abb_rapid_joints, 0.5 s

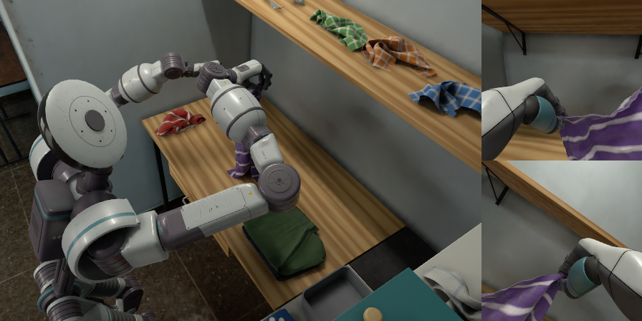R joints 126 20 -77 107 35 -95 79, 763 107 1361, 55 0 -83, 83 -1 55, 0, tips 21 51 152, 29 68 154, 6 67 154. L joints 59 61 -13 116 55 -60 60, 764 351 1216, 44 -50 -75, -89 -31 -32, 0, tips 19 -53 153, 30 -66 156, 6 -63 155. Torso joints 472. Base. Camera 16 -878 2212, 40 58 -71, 84 -54 2
T_ROB_R: MoveAbsJ [125.6,20.0,-77.3,107.5,34.6,-94.8,79.1], vmax, fine, tool0;
T_ROB_R: g_MoveTo 0.0;
T_ROB_R: Set_thumb [20.5,50.7,151.8];
T_ROB_R: Set_index [29.2,67.6,154.1];
T_ROB_R: Set_middle [6.0,67.2,153.6];
T_ROB_L: MoveAbsJ [59.2,61.0,-12.9,115.6,55.2,-59.7,60.3], vmax, fine, tool0;
T_ROB_L: g_MoveTo 0.0;
T_ROB_L: Set_thumb [18.7,-53.3,153.1];
T_ROB_L: Set_index [29.6,-65.8,155.8];
T_ROB_L: Set_middle [6.5,-63.2,155.5];
Set_torso [472.2];
Set_base [0.0,0.0,0.0];

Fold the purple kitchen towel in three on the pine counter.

T_ROB_R: MoveAbsJ [123.4,23.6,-75.2,109.6,36.0,-90.9,75.2], vmax, fine, tool0;
T_ROB_R: Set_thumb [25.2,77.3,140.0];
T_ROB_R: Set_index [28.9,49.5,146.1];
T_ROB_R: Set_middle [6.5,59.6,150.1];
T_ROB_L: MoveAbsJ [71.1,61.9,-18.8,113.1,60.3,-65.0,43.0], vmax, fine, tool0;
T_ROB_L: Set_thumb [25.7,-84.3,138.9];
T_ROB_L: Set_index [28.3,-40.7,145.0];
T_ROB_L: Set_middle [7.0,-51.4,149.2];
Set_base [-0.1,-0.1,0.0];
